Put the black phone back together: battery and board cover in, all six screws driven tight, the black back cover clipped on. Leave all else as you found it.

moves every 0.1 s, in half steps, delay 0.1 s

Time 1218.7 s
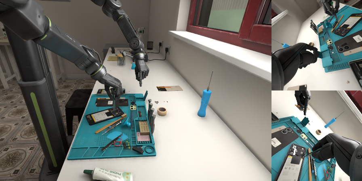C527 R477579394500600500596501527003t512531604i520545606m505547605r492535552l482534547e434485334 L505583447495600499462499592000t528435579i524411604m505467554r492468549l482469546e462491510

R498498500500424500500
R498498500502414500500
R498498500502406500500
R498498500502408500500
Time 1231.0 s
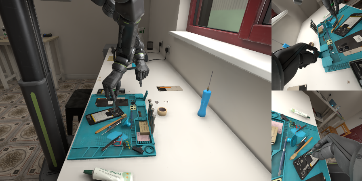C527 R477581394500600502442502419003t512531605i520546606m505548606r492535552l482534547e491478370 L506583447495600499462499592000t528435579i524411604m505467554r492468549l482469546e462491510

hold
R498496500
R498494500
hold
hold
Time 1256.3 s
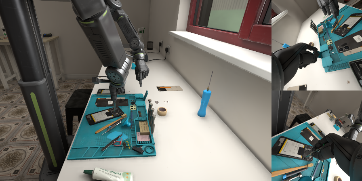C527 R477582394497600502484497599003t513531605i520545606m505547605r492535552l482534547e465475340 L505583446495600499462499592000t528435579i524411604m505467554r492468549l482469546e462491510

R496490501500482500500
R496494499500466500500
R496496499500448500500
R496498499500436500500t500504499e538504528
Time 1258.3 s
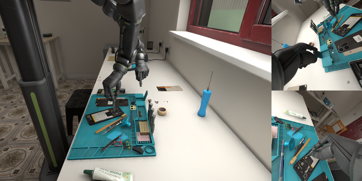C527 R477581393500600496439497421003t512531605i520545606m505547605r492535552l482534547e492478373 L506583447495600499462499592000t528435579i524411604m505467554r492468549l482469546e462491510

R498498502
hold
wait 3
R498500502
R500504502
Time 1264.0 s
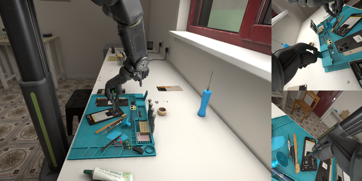C527 R477583393497600497400497501002t511531605i520545606m505548605r492535552l482534547e483479359 L505583447495600499462499592000t528435579i524411604m505467554r492468549l482469546e462491510

R498500502500558500500
R498500502500556498500
R498500502500556498500
R498500502500554500500
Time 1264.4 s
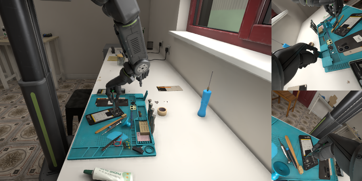C527 R477583394497600498406497533002t512531605i520545606m505548605r492535552l482534547e480478354 L506583447495600499462499592000t528435579i524411604m505467554r492468549l482469546e462491510

R500500502500554500500
R500500502500552500500
R500500502500552500500
R498500502500550500500
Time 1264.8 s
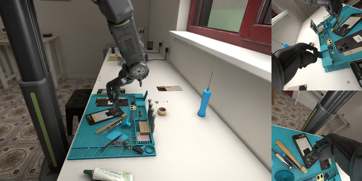C527 R477583394496600499419497559002t512531605i520545606m505548605r492535552l482534547e476478350 L505583447495600499462499592000t528435579i524411604m505467554r492468549l482469546e462491510

R498500502500550500500
R498500500500548498500
R498500502500546498500
R498500502500546498500
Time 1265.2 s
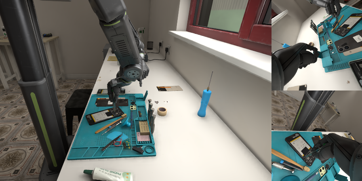C527 R477583394496600500438497578002t512531605i520545606m505548605r492535552l482534547e472477346 L505583447495600499462499592000t528435579i524411604m505467554r492468549l482469546e462491510

R500500502500544500500
R498500500500542500500
R498500502500540500500
R498500502500540500500
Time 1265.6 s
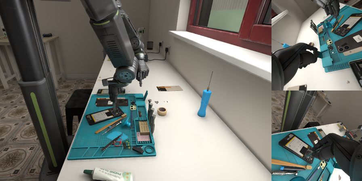C527 R477583394496600501458498591002t512531605i520545606m505548605r492535552l482534547e468476343 L505583447495600499462499592000t528435579i524411604m505467554r492468549l482469546e462491510

R498500502500538500500
R498500502500534500500
R498500500500528498500
R498500500500520498500
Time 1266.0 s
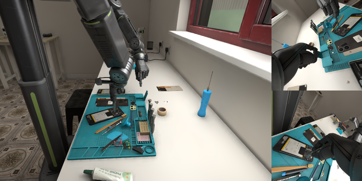C527 R477583394496600502478497597002t512531605i520545606m505548605r492535552l482534547e465476341 L505583447495600499462499592000t528435579i524411604m505467554r492468549l482469546e462491510

hold
R498500502500504500500
hold
hold
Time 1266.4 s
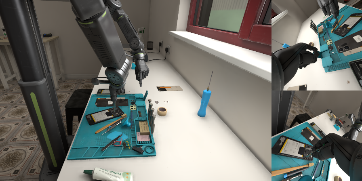C527 R477583394497600502484498599002t512531605i520545606m505548605r492535552l482534547e465476340 L505583447495600499462499592000t528435579i524411604m505467554r492468549l482469546e462491510

hold
R497496504
R497492504
R497488504
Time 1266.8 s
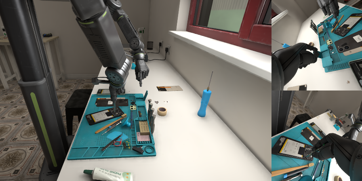C527 R477582394497600502484498599002t512531605i520545606m505547605r492535552l482534547e465475340 L505583447495600499462499592000t528435579i524411604m505467554r492468549l482469546e462491510

R498486502500498500500
R496488499500482500500
R496492499500466500500
R496496499500448500500
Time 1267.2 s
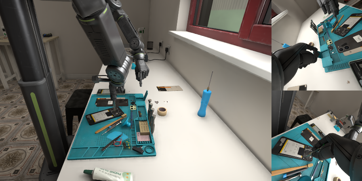C527 R477581394497600502477497597002t512531605i520545606m505547605r492535552l482534547e465474340 L505583447495600499462499592000t528435579i524411604m505467554r492468549l482469546e462491510

R496498499500436500500
R498498502500420500500
R498498502500408500500e550510544
R498500500498396500500
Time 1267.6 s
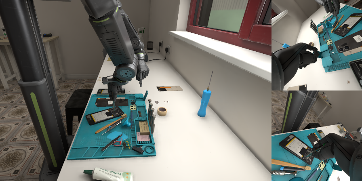C527 R477581394496600501440497580002t512531605i520545606m505547605r492535552l482534547e471476345 L505583447495600499462499592000t528435579i524411604m505467554r492468549l482469546e462491510

R498500500498386498500
R498500498498376498500
R498498498498370500500e561510574
R498498498498368500500
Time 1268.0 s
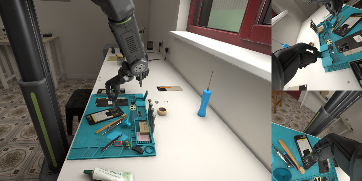C527 R477581393498600499404498527002t512531605i520545606m505547605r492535552l482534547e480477354 L506583447495600499462499592000t528435579i524411604m505467554r492468549l482469546e462491510

R500498500498370500500
R500498500498378500500
R500498500498390500500
R500498500500404498500
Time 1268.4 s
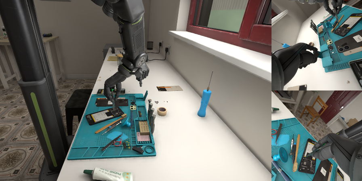C527 R477581393499600497409498460002t512531605i520545606m505547605r492535552l482534547e487478364 L506583447495600499462499592000t528435579i524411604m505467554r492468549l482469546e462491510

R498498502500416498500
R498500502500428500500e522498542
R498500502500438500500
R498498502500458500500
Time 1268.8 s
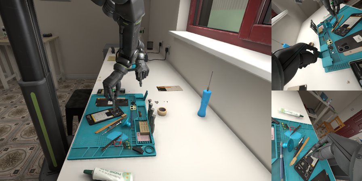C527 R477581393501600498434499425002t512531605i520545606m505547605r492535552l482534547e491478371 L505583447495600499462499592000t528435579i524411604m505467554r492468549l482469546e462491510

hold
hold
hold
hold
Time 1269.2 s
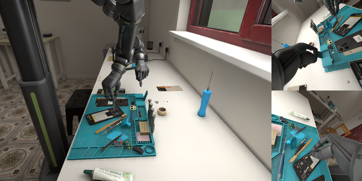C527 R477581393501600498442499419002t512531605i520545606m505547605r492535552l482534547e492478372 L505583446495600499462499592000t528435579i524411604m505467554r492468549l482469546e462491510

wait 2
R500502500
R500506500
R500508500
R500508500
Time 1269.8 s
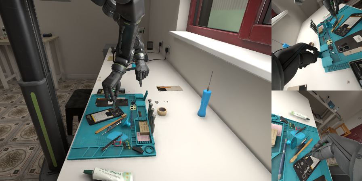C527 R478582393501600498442499419002t512531605i520545606m505547605r492535552l482534547e491478372 L506583447495600499462499592000t528435579i524411604m505467554r492468549l482469546e462491510

R498506500
hold
hold
hold
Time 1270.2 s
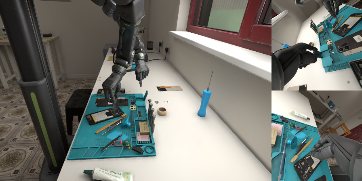C527 R478583392501600498442499419002t512531605i520545606m505547605r492535552l482534547e491479373 L506583447495600499462499592000t528435579i524411604m505467554r492468549l482469546e462491510

hold
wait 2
R498496502
R498494502
R497492504
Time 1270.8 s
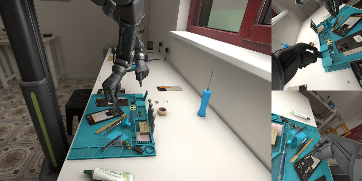C527 R478582392501600498442499419002t512531605i520545606m505547605r492535552l482534547e491479373 L506583447495600499462499592000t528435579i524411604m505467554r492468549l482469546e462491510

hold
hold
hold
hold
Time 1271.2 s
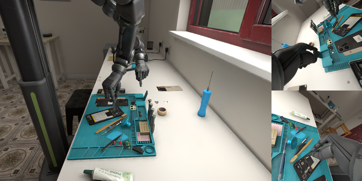C527 R478582393501600498442499419002t512531605i520545606m505547605r492535552l482534547e491479373 L506583447495600499462499592000t528435579i524411604m505467554r492468549l482469546e462491510

R498498502
hold
hold
hold
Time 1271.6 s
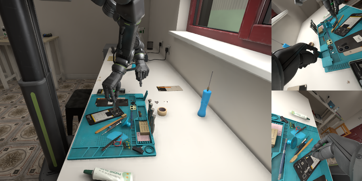C527 R478582393501600498442499419002t512531605i520545606m505547605r492535552l482534547e491479373 L506583447495600499462499592000t528435579i524411604m505467554r492468549l482469546e462491510

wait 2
R498502500
R498504500
hold
R498502502
hold
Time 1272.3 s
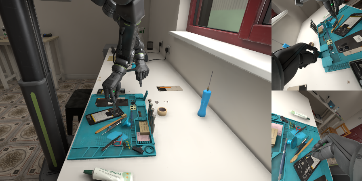C527 R478582393501600498442499419002t512531605i520545606m505547605r492535552l482534547e491479373 L506583447495600499462499592000t528435579i524411604m505467554r492468549l482469546e462491510

hold
hold
hold
hold
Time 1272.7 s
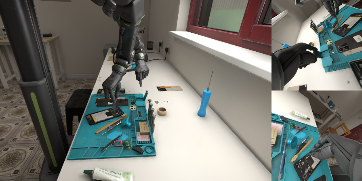C527 R478582393501600498442499419002t512531605i520545606m505547605r492535552l482534547e491479373 L506583447495600499462499592000t528435579i524411604m505467554r492468549l482469546e462491510

Rt500504499
R498500502
R498502502
hold
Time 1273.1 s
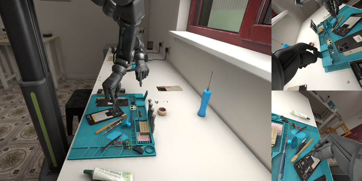C527 R478583393501600498442499419002t512531605i520545606m505547605r492535552l482534547e491479373 L506583447495600499462499592000t528435579i524411604m505467554r492468549l482469546e462491510

R498502502500508500500
R498502502500516500500
R498502500500530500500
R498500500500540500500
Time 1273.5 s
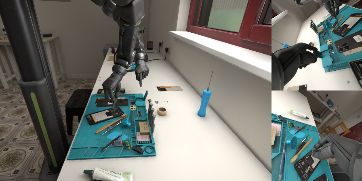C527 R477583393501600498436499423002t512531605i520545606m505547605r492535552l482534547e491479372 L505583447495600499462499592000t528435579i524411604m505467554r492468549l482469546e462491510

R498500502500554500500
R498500502500562500500
R496500501500566500500
R498500502500568500500
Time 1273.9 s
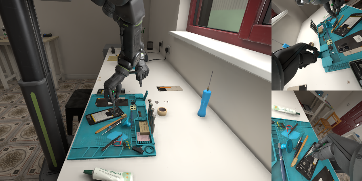C527 R477583393500600497416498446002t511531605i520545606m505548605r492535552l482534547e489480368 L505583447495600499462499592000t528435579i524411604m505467554r492468549l482469546e462491510

R498500502500568498500
R498500502500566500500
R498500502500564500500
R497500504500562500500
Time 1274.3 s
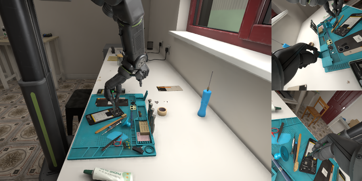C527 R477583393499600497402498480002t511531605i520545606m505548605r492535552l482534547e485480362 L505583447495600499462499592000t528435579i524411604m505467554r492468549l482469546e462491510

R498500502500562500500
R498500502500560498500
R498500502500558500500
R498500502500558500500
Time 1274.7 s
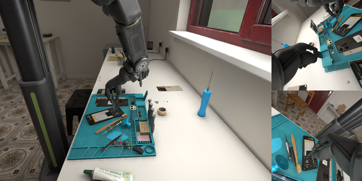C527 R477583393498600498401498513002t511531605i520545606m505548605r492535552l482534547e482479357 L505583447495600499462499592000t528435579i524411604m505467554r492468549l482469546e462491510

R497500504500556500500
R498500502500556500500
R498500502500556498500
R498500502500554498500
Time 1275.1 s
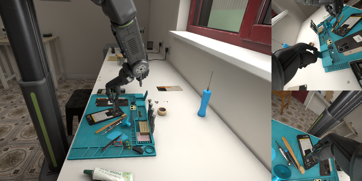C527 R477583394497600498409498542002t511531605i520545606m505548605r492535552l482534547e478479352 L505583447495600499462499592000t528435579i524411604m505467554r492468549l482469546e462491510

R500500502500554498500
R498500502500552500500e483494479
R500500502500552500500t502504499
R498500502500550500500
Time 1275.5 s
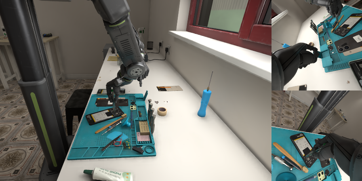C527 R477583394497600499425499566002t512531605i520545606m505548605r492535552l482534547e475477348 L505583447495600499462499592000t528435579i524411604m505467554r492468549l482469546e462491510

R500500502500548500500
R498500502500548500500
R500500502500546500500
R498500502500546500500
